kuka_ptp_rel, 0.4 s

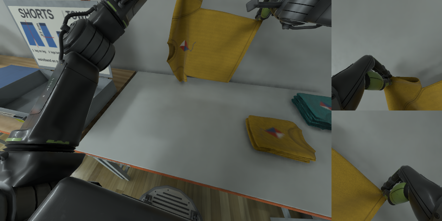R joints 126 27 -119 69 -139 35 -98, 753 -184 392, 77 -1 -64, 64 -1 77, 0, tips 15 41 122, 21 48 125, 6 48 126, -12 47 122, -27 49 110. L joints 111 14 -69 50 35 -51 44, 753 116 482, 77 -2 -63, -63 0 -77, 0, tips 15 -39 126, 22 -52 126, 6 -49 127, -12 -47 122, -27 -49 110. Torso joints 292. Base. Camera 101 21 460, 65 18 -73, 27 -96 0

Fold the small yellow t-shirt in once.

R: PTP_REL {A1 3.31, A2 4.30, A3 -0.97, A4 10.47, A5 4.88, A6 5.05, A7 -1.66}
L: PTP_REL {A1 -1.37, A2 5.37, A3 0.90, A4 13.06, A5 2.23, A6 -10.38, A7 1.96}
